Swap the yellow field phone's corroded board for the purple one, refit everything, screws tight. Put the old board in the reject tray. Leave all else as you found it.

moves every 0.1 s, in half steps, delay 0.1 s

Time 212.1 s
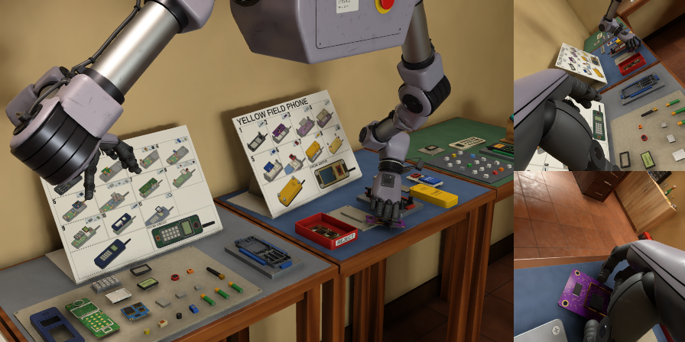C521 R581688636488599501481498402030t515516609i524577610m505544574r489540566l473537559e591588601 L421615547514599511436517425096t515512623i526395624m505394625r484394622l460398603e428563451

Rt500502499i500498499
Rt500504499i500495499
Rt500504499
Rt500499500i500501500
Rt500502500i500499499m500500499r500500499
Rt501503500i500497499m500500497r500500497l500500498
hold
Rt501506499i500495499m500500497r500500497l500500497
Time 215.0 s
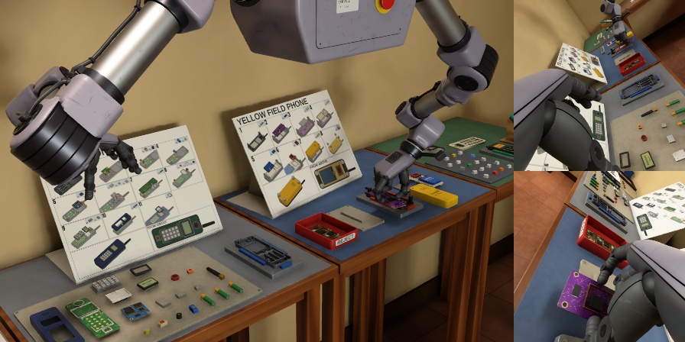C521 R583675645491600501406492468026t515519608i523574610m505545565r488542558l473539552e617573598 L421615547514598511436517425096t515512623i526395624m505394625r484394622l460398603e428563451

R505500528496596500500
R506500524496586500500
R504500520496576500500
R503500518496566500500
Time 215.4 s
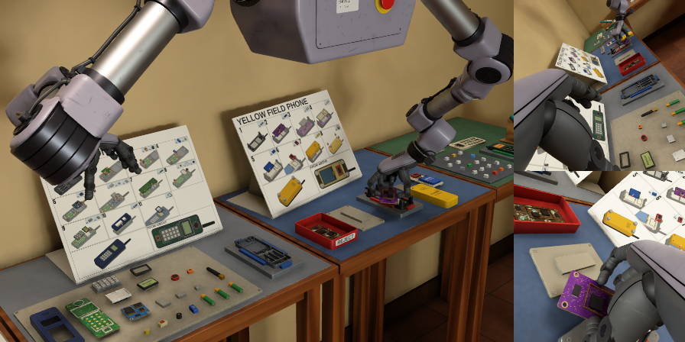C521 R585675651493600501409493542026t515519608i523574610m505545565r488542558l473539552e626568590 L421615547514598511436517425096t515512623i526395624m505394625r484394622l460398603e428563451

R502500514497558499500
R502500514499552498500
R502500514500548500500
R500500515500546500500
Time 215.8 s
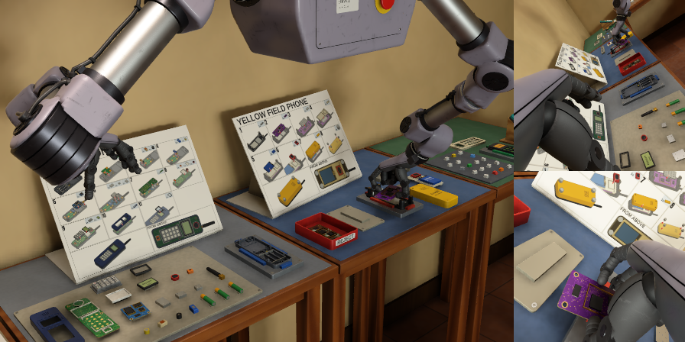C521 R586675655494600500435496576026t515519608i523574610m505545565r488542558l473539552e623573580 L421615547514599511436517425096t515512623i526395624m505394625r484394622l460398603e428563451

R500500515500546500500
R499500513500548500500
R501500513499550498500
R501502513499550498500
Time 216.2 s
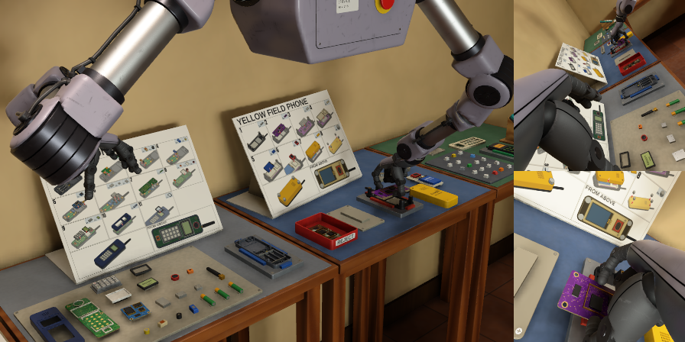C521 R586675658494600501461497592026t515519608i523574610m505545565r488542558l473539552e619577575 L421615547513599511436517425096t515512623i526395624m505394625r484394622l460398603e428563451

R502502519499564498500
R502500525497584499500
R504500529498594501500
R504500531499596498500
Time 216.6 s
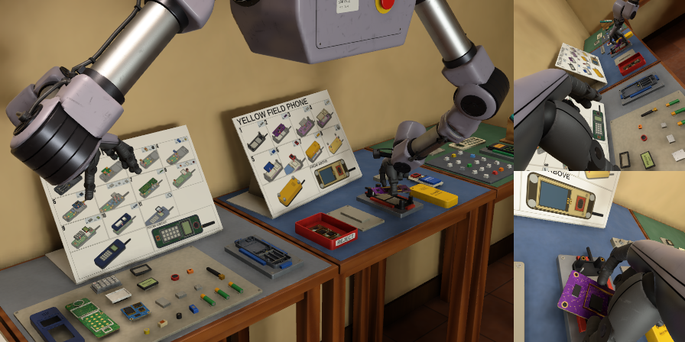C521 R587675662496600501517499598026t515519608i523574610m505545565r488542558l473539552e609585574 L421615547513599511436517425096t515512623i526395624m505394625r484394622l460398603e428563451

R505500528499598498500
R504500529497598499500
R502510521497574499500
R499524513497546499500
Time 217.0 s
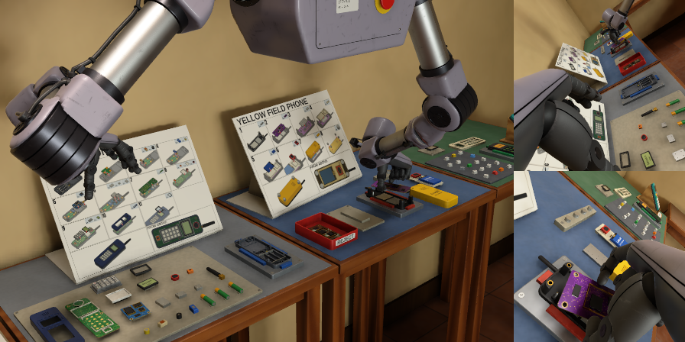C521 R588675669497600503577500564026t515519608i523574610m505545565r488542558l473539552e593592583 L421615547513599511436517425096t515512623i526395624m505394625r484394622l460398603e428563451

R501522502497522499500
R501508502499508498500
hold
hold
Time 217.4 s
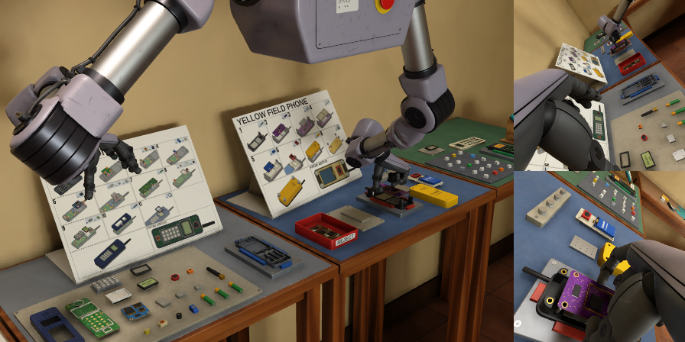C521 R588678670499600503586500551026t515519608i523574610m505545565r488542558l473539552e589593586 L421615547513599511436517425096t515512623i526395624m505394625r484394622l460398603e428563451

hold
R499504498
R499508498
R498512501497500499500
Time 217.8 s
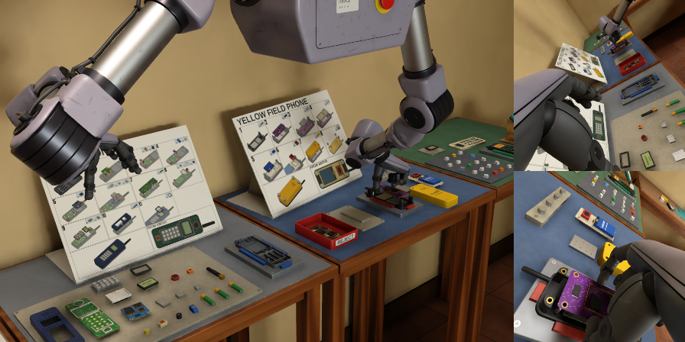C521 R588679669499600502586500551026t515519608i523574610m505545565r488542558l473539552e589593586 L421615547514599511436517425096t515512623i526395624m505394625r484394622l460398603e428563451

R498512501
R498510501
R502510499
R500510500
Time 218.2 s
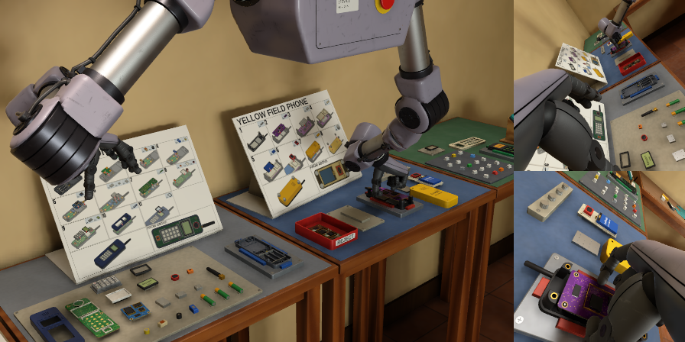C521 R588682669499600501586500551026t515519608i523574610m505545565r488542558l473539552e586593587 L421615547514599511436517425096t515512623i526395624m505394625r484394622l460398603e428563451

R500510500
R500510500
R500510500
R500506500
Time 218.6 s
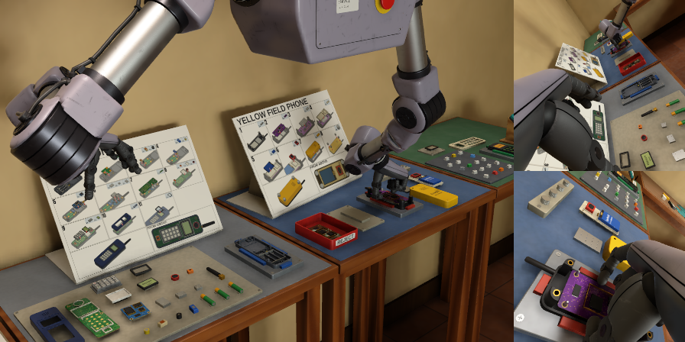C521 R588684670499600501586500551026t515519608i523574610m505545565r488542558l473539552e584593588 L421615547513599511436517425096t515512623i526395624m505394625r484394622l460398603e428563451

hold
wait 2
Rt500502499i500498499m500499503r500499502l500500502
R500502500t500498500i500502500m500499507r500499505l500499505
Rt500497500i500503500m500499508r500499506l500500506
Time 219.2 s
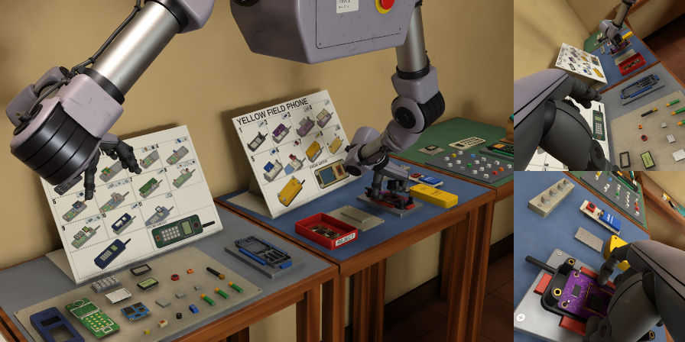C521 R588684670499600502586500551026t515518608i523574609m505544566r488541559l473539553e584593588 L421615547514598511436517425096t515512623i526395624m505394625r484394622l460398603e428563451

Rt500497500i500504500m500500506r500499506l500499505
Rt500498500m500500504
Rm500500502
Rr500500501
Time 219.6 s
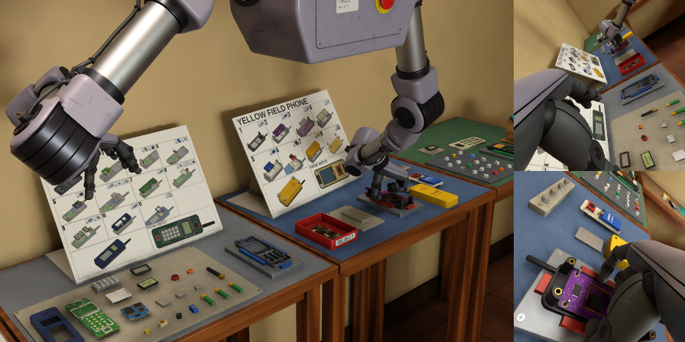C521 R588684670499600501586500551030t515516608i524578609m505543574r489540566l473538559e584593588 L421615547514598511436517425096t515512623i526395624m505394625r484394622l460398603e428563451

R500492500i500501501
R500472500
R500454500i500499500
R501450502
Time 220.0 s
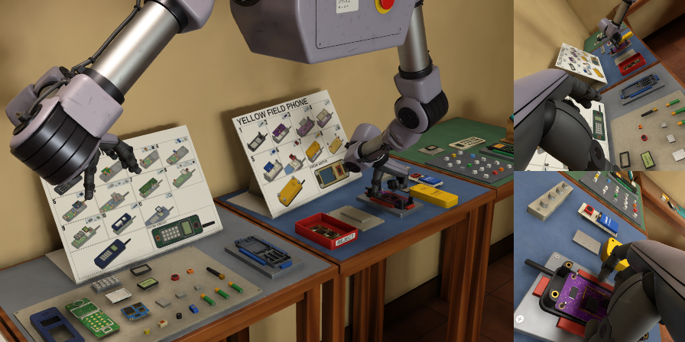C521 R588679670499600501586500551031t515515608i524579610m505543574r489540566l473538559e588593586 L421615547514598511436517425096t515512623i526395624m505394625r484394622l460398603e428563451

R500462500
R500482500
R500496500
hold
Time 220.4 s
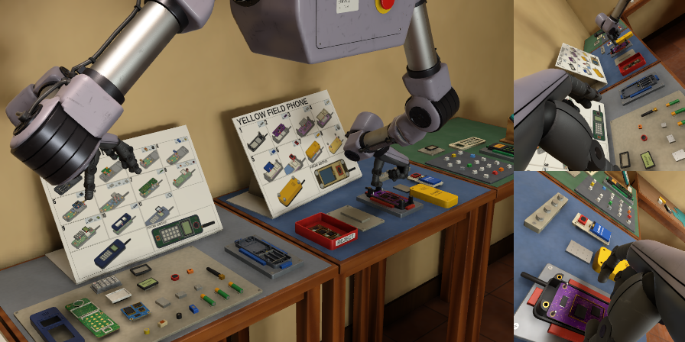C521 R588674670499600501586500551030t515515608i524577609m505543574r489540566l473538559e591592585 L421615547514598511436517425096t515512623i526395624m505394625r484394622l460398603e428563451

hold
B501497500
B503488500
B506473500
B510458499
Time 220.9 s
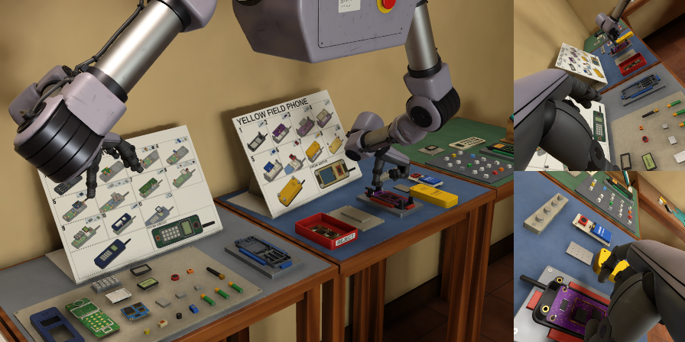C521 R591674673499600501586500551030t515515608i524577609m505543574r489540566l473538559e595592589 L424615550513599511436517425096t515512623i526395624m505394625r484394622l460398603e431563456

B512450499
B513448500
B512452500
B510461499
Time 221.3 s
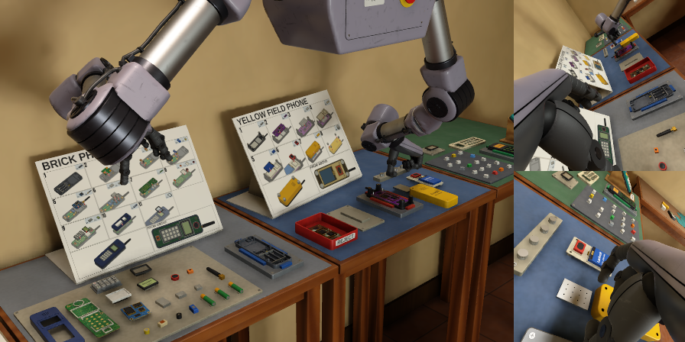C521 R605674692499600501586500551030t515515608i524577609m505543574r489540566l473538559e608592607 L438615569514598511435517426096t515512623i526395624m505394625r484394622l460398603e445563474

B506477499
hold
hold
R482510484497500499500t500501500i500499500 B500500500
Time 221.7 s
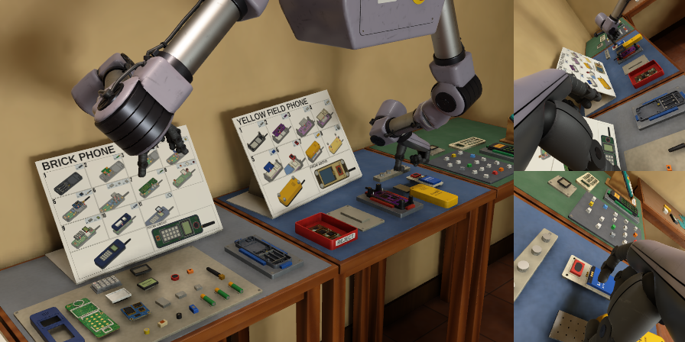C521 R609674697499600501586500551030t515515608i524577609m505543574r489540566l473538559e612592612 L442615574513599511435517426096t515512623i526395624m505394625r484394622l460398603e449563479

R473518477
R478528485t501504500i500497500m500500498r500500499l500500499
R490536491t500501500i500499500m500500499r500501500l500499500
R497524497t500501500i500498500r500501500
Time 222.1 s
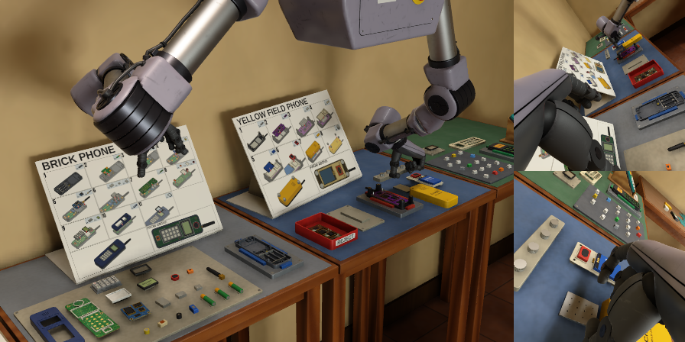C521 R605680693500600500586500551027t516518608i523575609m505543573r489540566l473538559e607594611 L442615574513599511435517426096t515512623i526395624m505394625r484394622l460398603e449563479

Rm500500501r500500501l500500501
Rt500501500
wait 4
R503500501
hold
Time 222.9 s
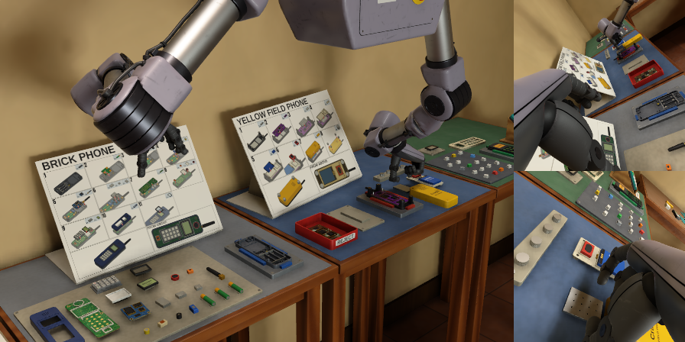C521 R605681693500600500586500551026t516518608i523574609m505543574r489540567l473538560e607594612 L442615575514599511435517426096t515512623i526395624m505394625r484394622l460398603e449563479

hold
hold
R501522502
R502540504499502498500
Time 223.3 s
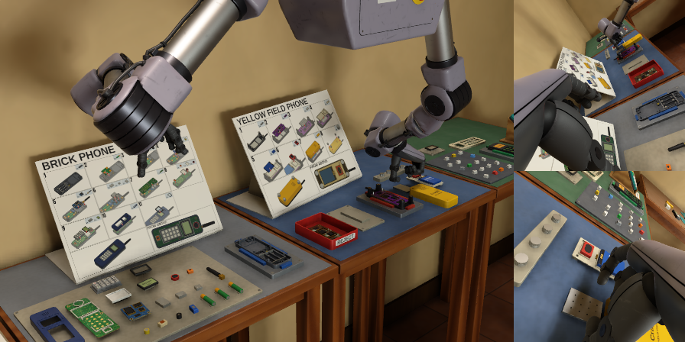C521 R606682694500600500586500551026t516518608i523574609m505543574r489540567l473538560e605594612 L442615575514598511435517426096t515512623i526395624m505394625r484394622l460398603e449563479

R499538503
R498524501
R499514498
hold
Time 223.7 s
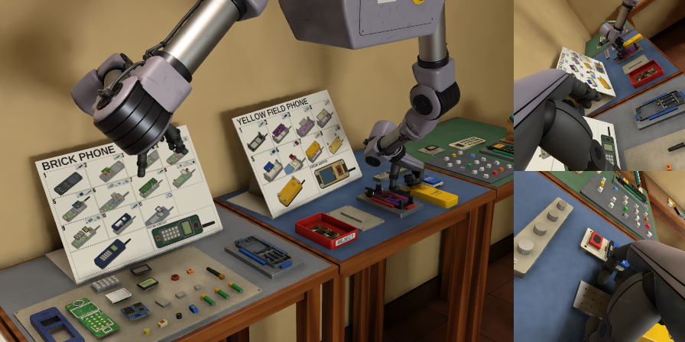C521 R606688694500600500586500550026t516518608i523574609m505543574r489540567l473538560e601595615 L442615575514599511435517426096t515512623i526395624m505394625r484394622l460398603e449563479

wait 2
Rt500504500i500497500
Rt500505500i500495500
Rt500505500
Ri500495500
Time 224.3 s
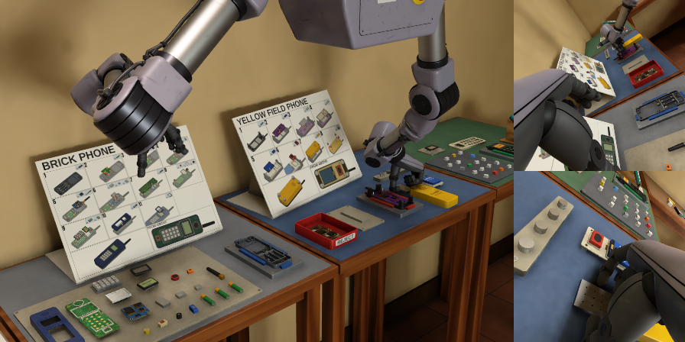C521 R605689694500600500586500550020t516522608i523571609m505543574r489540567l473538560e601595616 L442615575514599511435517426096t515512623i526395624m505394625r484394622l460398603e449563479

Rt500502500i500495500
Ri500495500
Rt500498500i500499500
Rt500501499i500498499m500500498r500500498l500500498
Rt500502499i500498498m500500497r500500497
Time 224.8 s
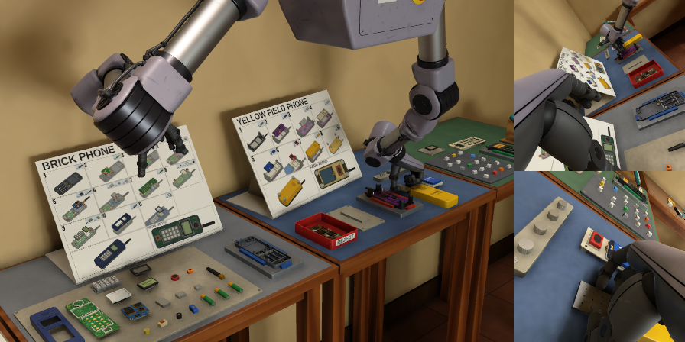C521 R606688694500600500586500550017t516523608i523567610m505543574r489540567l473538560e601595616 L442615575514598511435517426096t515512623i526395624m505394625r484394622l460398603e449563479

Rt500504499i500496498m500500497l500500497
Rm500500497r500500497
Ri500495499m500500497r500500497l500500498
R500496500m500500497l500500498
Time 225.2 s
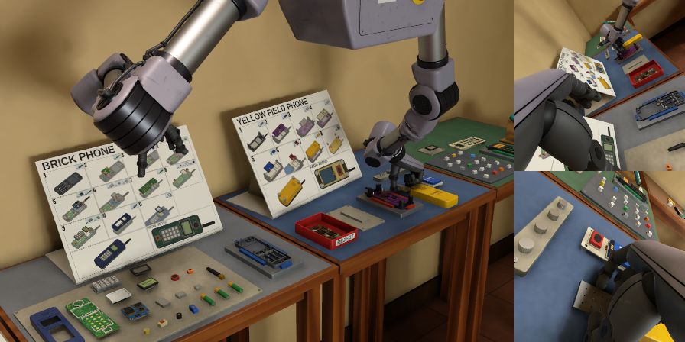C521 R605688694500600500586500550016t515524608i523567609m505543570r489540563l473538557e601595616 L442615575514598511435517426096t515512623i526395624m505394625r484394622l460398603e449563479

R502488499m500500497r500500497l500500498
R502478499
R501468502m500500497r500501497l500501498
R499470503
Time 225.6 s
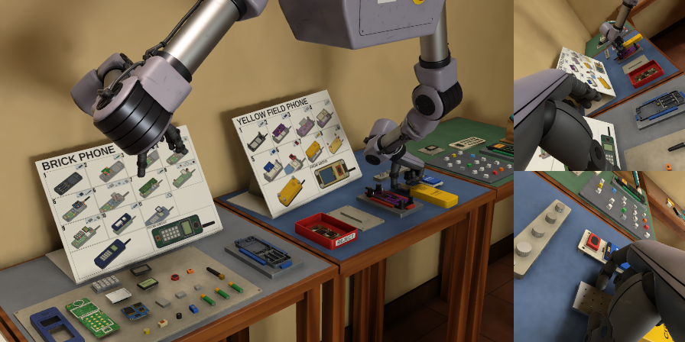C521 R606686694500600500586500550016t515524609i523567610m505544567r489540560l473538555e603594614 L442615575514598511435517426096t515512623i526395624m505394625r484394622l460398603e449563479

R500486500
hold
Rm500501499r500501499l500501499
hold
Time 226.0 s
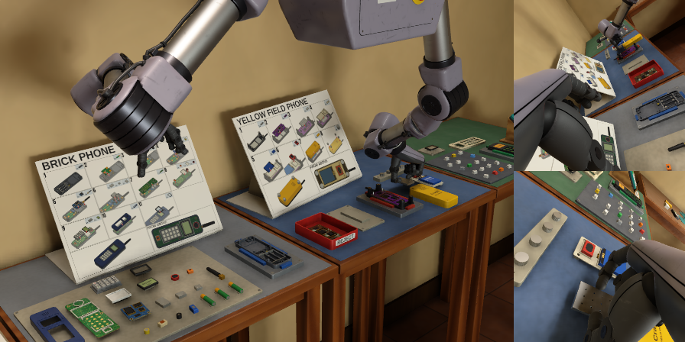C521 R606682694500600500586500550016t515524609i523567610m505544565r488541558l473539553e605594613 L442615575514599511435517426096t515512623i526395624m505394625r484394622l460398603e449563479

R499488498
R496468495
R489466479
R472480455499500503500
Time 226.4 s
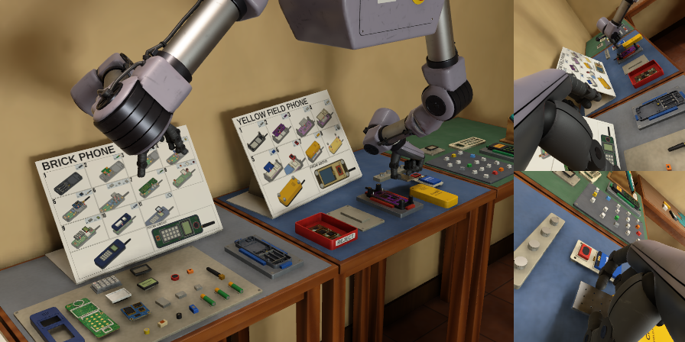C521 R605678693500600500586500550017t515524609i523567610m505545564r488542557l472539552e607594611 L442615575514598511435517426096t515512623i526395624m505394625r484394622l460398603e449563479

R459492435
R458498431
R458500433
R458502431501502502500
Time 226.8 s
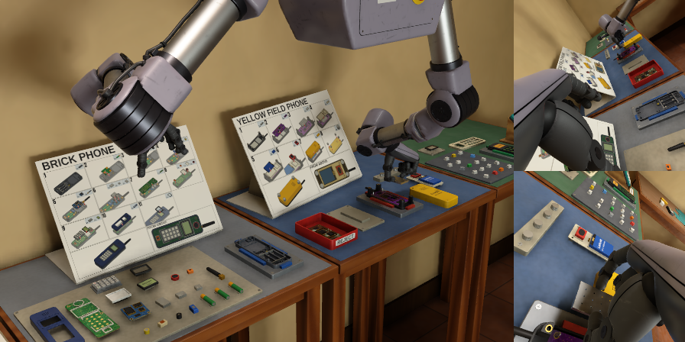C521 R597676680499600500586501550017t515524609i523567610m505545564r488542557l472539552e607595600 L442615575514599511435517426096t515512623i526395624m505394625r484394622l460398603e449563479

R464506441
R476512460
R486512482
R495506493
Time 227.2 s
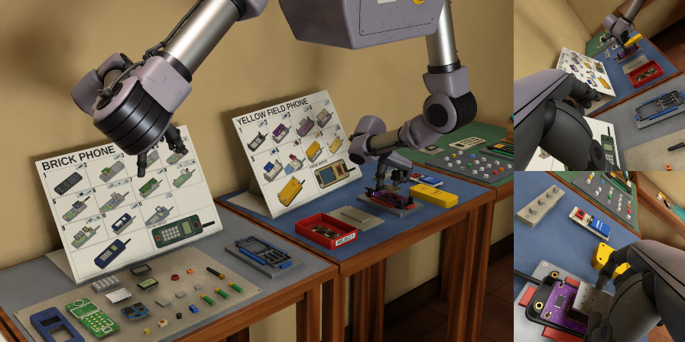C521 R590678668499600500587501549017t515524609i523567610m505545564r488542557l472539552e602596589 L442615575514599511435517426096t515512623i526395624m505394625r484394622l460398603e449563479

R499502498
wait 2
R500502500
R500506500
R500508500
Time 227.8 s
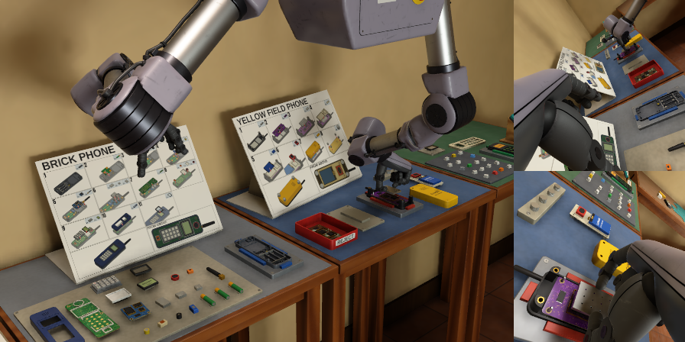C521 R590678668499600500587501549017t515524609i523567610m505545564r488542557l472539552e602596589 L442615575514599511435517426096t515512623i526395624m505394625r484394622l460398603e449563479

R500510500
R500510500
R500510500
R500508500
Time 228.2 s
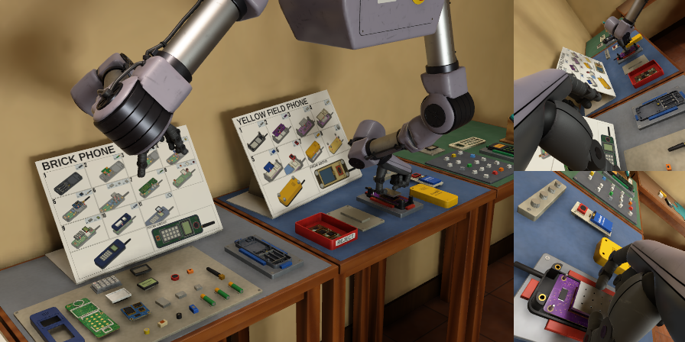C521 R590680668499600500587501549017t515524609i523567610m505545564r488542557l472539552e601596590 L442615575514599511435517426096t515512623i526395624m505394625r484394622l460398603e449563479

R501508502
R502510499
R502510499
R500508500
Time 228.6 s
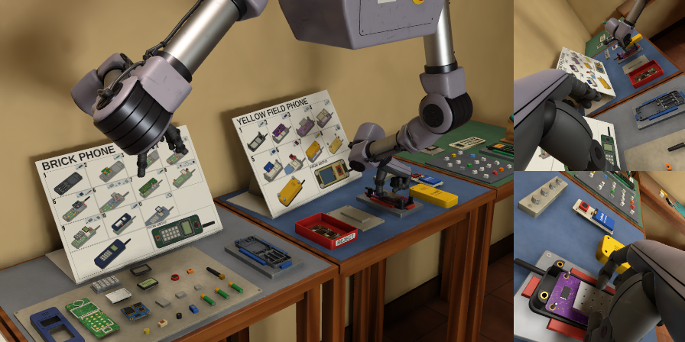C521 R590682668499600500587501549017t515524609i523567610m505545564r488542557l472539552e600596591 L442615575514599511435517426096t515512623i526395624m505394625r484394622l460398603e449563479

hold
R500500500
hold
hold
hold
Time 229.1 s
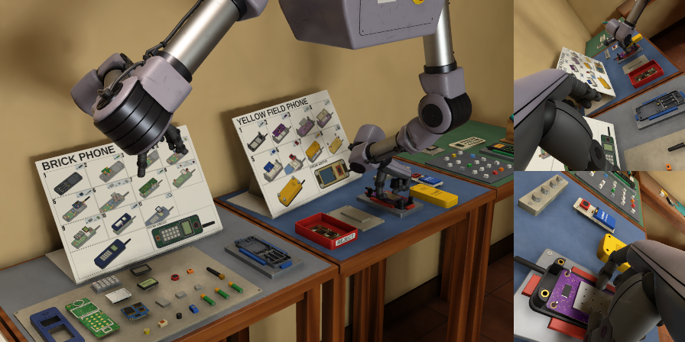C521 R590683668499600500587501549017t515524609i523567610m505545564r488542557l472539552e600596591 L442615575514599511435517426096t515512623i526395624m505394625r484394622l460398603e449563479

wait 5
Rt501503499i499496499
Rt501501500i500499500
Rt500499500i500501500
hold
Rt500499500i500502500
Rt500497500i501504500m500499503r500499503l500499502
